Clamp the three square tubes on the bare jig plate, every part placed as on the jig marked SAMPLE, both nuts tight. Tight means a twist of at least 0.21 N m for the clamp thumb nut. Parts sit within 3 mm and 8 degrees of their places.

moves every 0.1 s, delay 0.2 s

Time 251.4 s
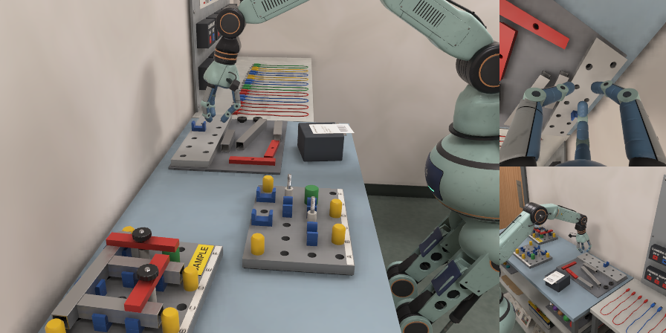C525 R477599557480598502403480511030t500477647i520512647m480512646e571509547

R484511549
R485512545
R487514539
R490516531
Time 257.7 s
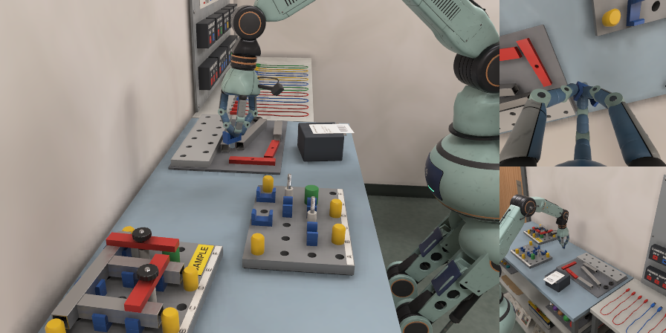C525 R494595514488599492427486433005t500483647i506503647m494504646e580499532

R518503451499485499500i494496496m506497497
R519504450499485500500m505497497
R519504450499485500500
R519505450499485500500
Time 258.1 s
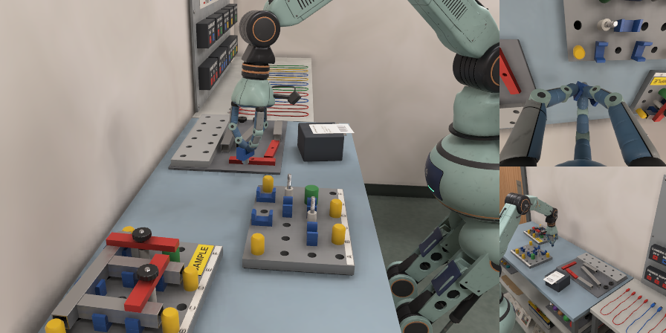C525 R501596492491599489444486418005t500483647i506504647m493504647e582498523

R518507451499485500500
R518510451498484500500
R517512452498485500500m506497497
R516514455498486500500
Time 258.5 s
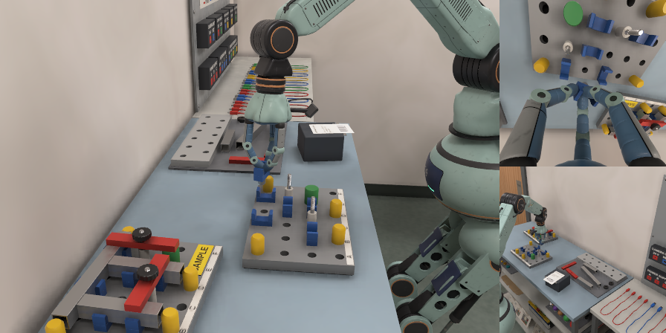C525 R510599470494599487464486408005t500483647i506504647m493504646e583500514

R514516462499488500500
R511516471499491500500
R507516481499494500500m505497497
R503513490
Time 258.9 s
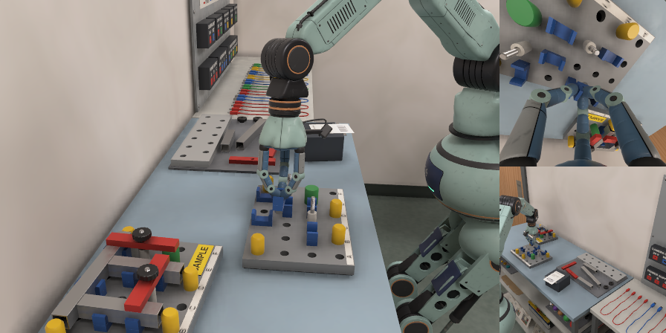C525 R516605450497599484484484403005t500483647i506504647m494504647e583505504

R501510496499499500500
R501506499
R501503500
R500501500
